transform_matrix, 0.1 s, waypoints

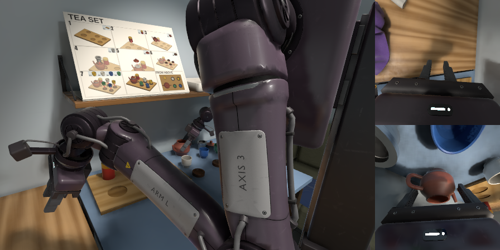R 561 -347 54, 44 30 -85, -56 83 0, 104. L 414 345 190, 45 24 -86, 87 -34 36, 30. Base. Camera -45 486 502, 55 -78 -31, -81 -59 5
right matrix: -0.703 -0.561 0.437 0.561 -0.474 0.828 0.301 -0.347 -0.531 0.005 -0.848 0.054; gripper: 0.104
left matrix: 0.208 0.867 0.453 0.414 0.908 -0.343 0.239 0.345 0.363 0.362 -0.859 0.190; gripper: 0.030
base: 0.000 0.000 0.000

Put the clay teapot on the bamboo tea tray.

right matrix: -0.705 -0.556 0.439 0.568 -0.470 0.831 0.297 -0.340 -0.530 0.003 -0.848 0.044; gripper: 0.103
left matrix: 0.202 0.869 0.452 0.414 0.911 -0.336 0.237 0.346 0.358 0.364 -0.860 0.190
